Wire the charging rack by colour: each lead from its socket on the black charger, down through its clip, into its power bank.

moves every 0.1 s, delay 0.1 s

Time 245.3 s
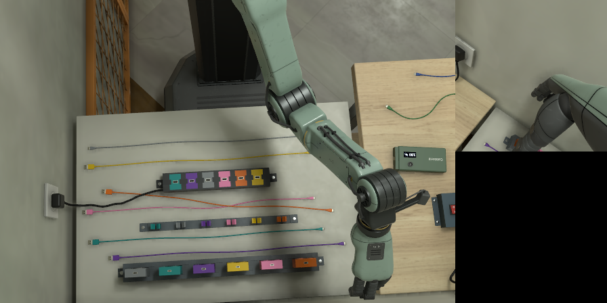C578 R577787248500600500506500400115t519487648i527625649m505626650r484626645e537782337

hold
Rm500498500
Ri497500500m500477498r500488501
Ri495500500m501448482r500451492
Ri493500499m502435455r502430465
Rm502452449r503439438
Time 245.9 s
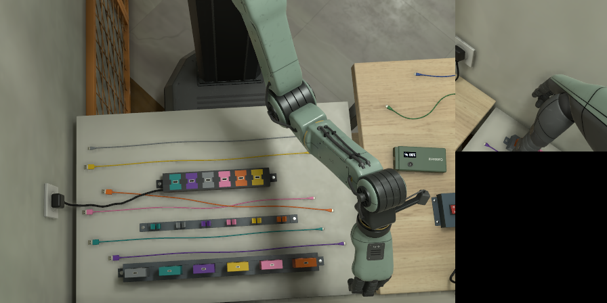C578 R577787248500600500506500400087t519487648i521622649m506563620r484564625e537782337

Rm502479463r504471444
Rm501495485
Rm501498492
Ri500501500m500500494
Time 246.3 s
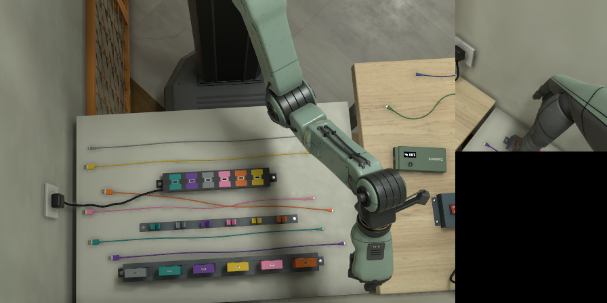C578 R577787248500600500506500400080t520487647i520621650m508552594r487548581e537782337

R495502500500503500500t500503501i500497500m500500496r500500499
R487506500500507499500t500507501i500494500
R474513501500514498500t500510501i500491500
R460518502499522498500t500511500i500490500
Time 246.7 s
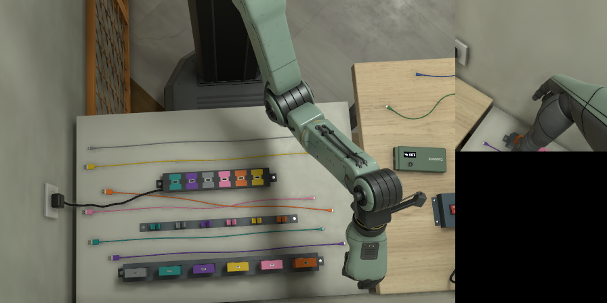C578 R571790248502600500494500400070t520494649i520614650m508552590r487548580e535785339

R451522504499527498500t500510500i500490500
R447523505498530498500t500511500i500489498
R445523505498531498500t500510500i500489492
R445523507498531498500t500510496i501489487
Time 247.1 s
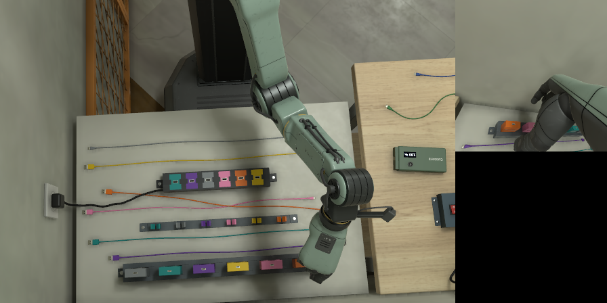C578 R548800250505600496452499412050t520507649i520599647m508552590r487548580e527791346

R445523508498531498500t500511488i501491483
R445523508498531499500t501510484i502491488
R447522508498530499500t502508484i502491494
R450521508498528499500t502508490i502490498
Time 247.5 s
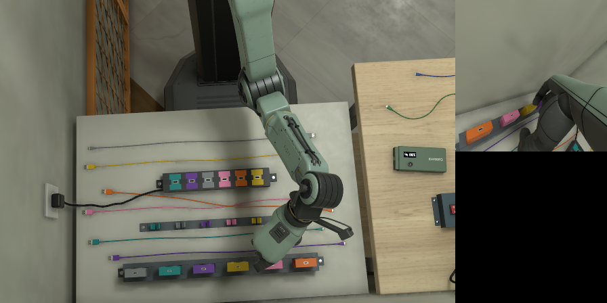C578 R522811254505599489414499448028t522521631i523585631m508552590r487548580e520795352

R460517507498523500500t501509496i501493500
R472512505499516500500t500510499i500495500
R485507503499509500500i500496500
R495503501t500505500
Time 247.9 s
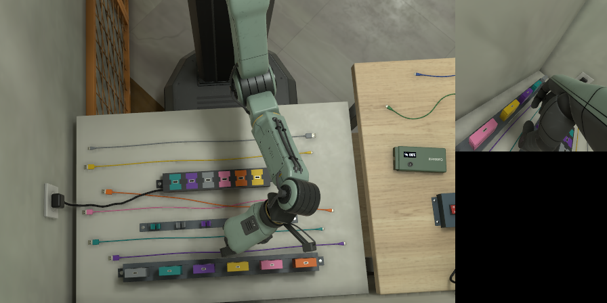C578 R511816256504599486406499467014t522532629i523578631m508552590r487548580e516796353

Rt500501500
Rt500501500
Rt500503499
Ri501496499m500500499r500500499
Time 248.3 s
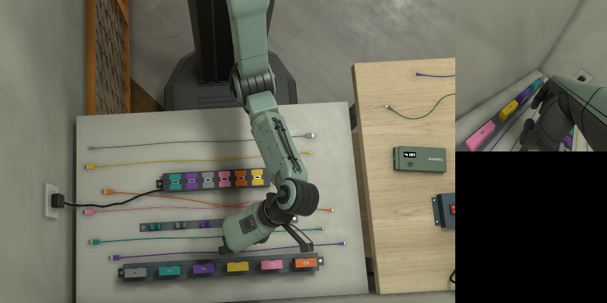C578 R511816256504599486406499467012t522534629i523577630m508552590r487548580e516796353

R500496500t500501500i500499500m500500499r499500500
R500489500t500503499i500497499e501490499
R500482500t500501500i499502500m500500501e500481500
R500480500m500500501e500478500
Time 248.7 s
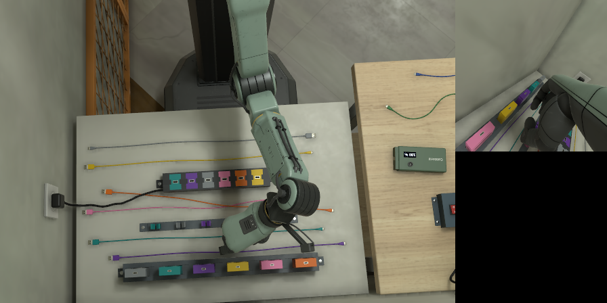C578 R511811256503599486406499467008t522537628i524575630m508552589r486548580e516792353

R500482500i500502501r501500500e500480500
R500488500e500486500
hold
hold
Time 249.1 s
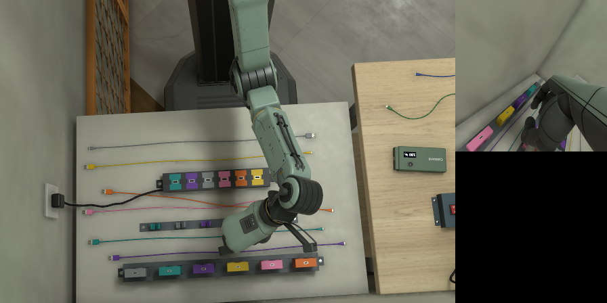C578 R511806256503599486406499467009t522537628i524577631m508552590r487549580e516786353

hold
hold
R491501501500504500500
R480504501499509500500
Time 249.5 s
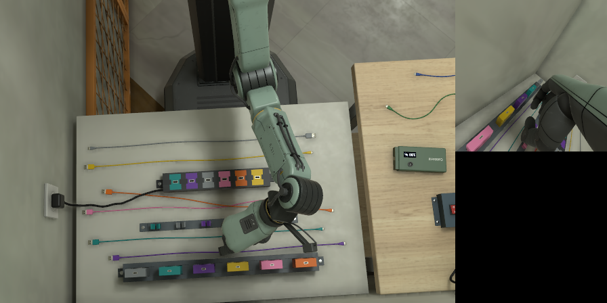C578 R509806256503599486405499469009t522537628i524577631m508552590r487549580e516786353

R467510502497516500500
R456515504496522501500
R449519507495526501500
R446521510495528501500
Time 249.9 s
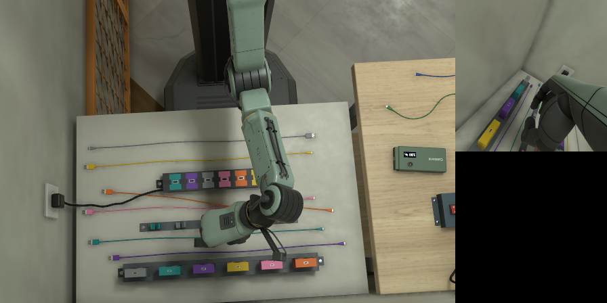C578 R488814258496598480400498506009t522537628i524577631m508552590r487549580e511787353

R446522512494528501500
R447522512493528501500
R447522513493529501500
R447521513494530501500
